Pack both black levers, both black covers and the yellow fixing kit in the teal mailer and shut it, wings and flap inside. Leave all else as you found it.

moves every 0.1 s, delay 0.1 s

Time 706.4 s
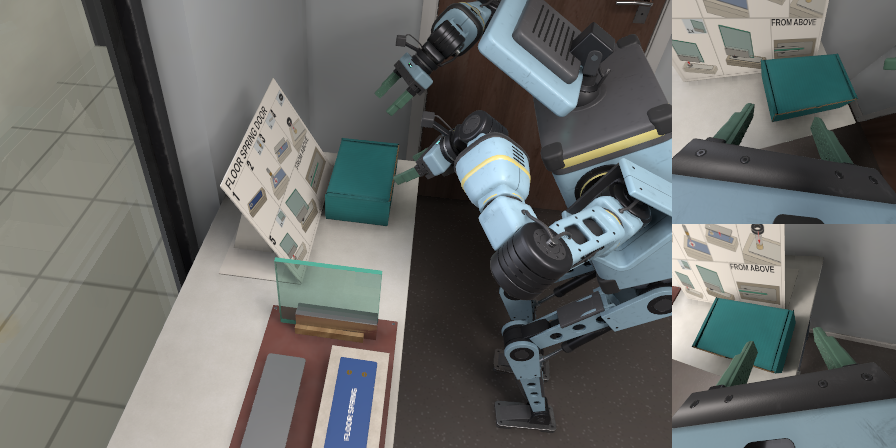C543 R531696570432570479471500596079e608670648 L541695503441571539554500584080e579664405

R500500500
hold
hold
hold
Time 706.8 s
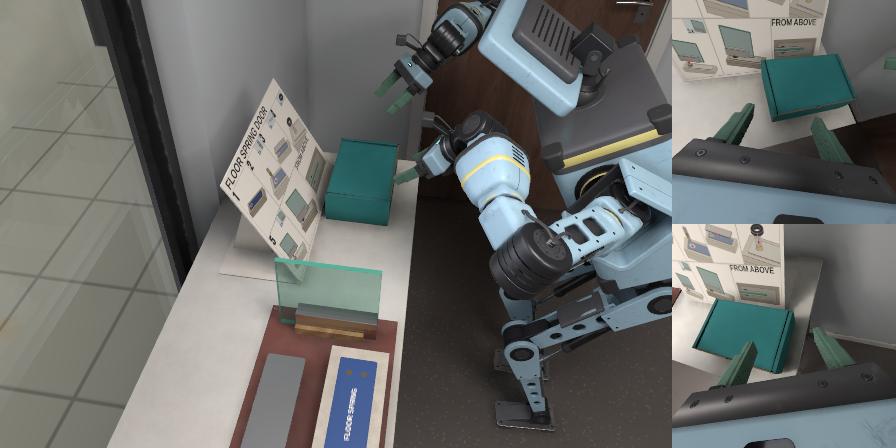C543 R531696570432570479471500596079e608670648 L541695503441571539554500584080e579664405

hold
hold
hold
hold
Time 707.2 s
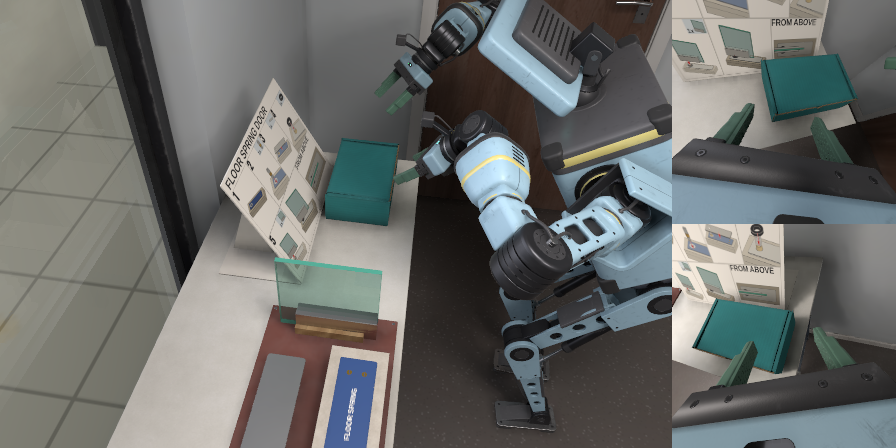C543 R531696570432570480471500596079e608670648 L541695503441571539554500584080e579664405

done
